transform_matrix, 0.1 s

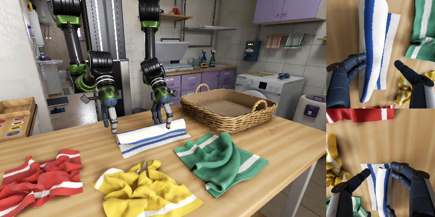R 534 -170 978, 0 0 -100, -100 1 0, 44, tips 0 -31 145, 12 30 147, -12 30 146. L 562 34 954, 14 0 -99, 99 0 14, 62, tips 0 40 145, 12 -39 147, -12 -39 147. Base. Camera 1108 -289 1263, -80 47 -36, 51 86 0
right matrix: -0.013 -1.000 0.000 0.534 -1.000 0.013 -0.004 -0.170 0.004 0.000 -1.000 0.978; gripper: 0.044; thumb: 0.000 -0.031 0.145; index: 0.012 0.030 0.147; middle: -0.012 0.030 0.146
left matrix: 0.002 0.990 0.139 0.562 1.000 -0.002 -0.004 0.034 -0.004 0.139 -0.990 0.954; gripper: 0.062; thumb: 0.000 0.040 0.145; index: 0.012 -0.039 0.147; middle: -0.012 -0.039 0.147
base: 0.000 0.000 0.000

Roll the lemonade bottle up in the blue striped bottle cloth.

right index: 0.012 0.031 0.146
left matrix: 0.002 0.990 0.141 0.565 1.000 -0.002 -0.004 0.034 -0.004 0.141 -0.990 0.954
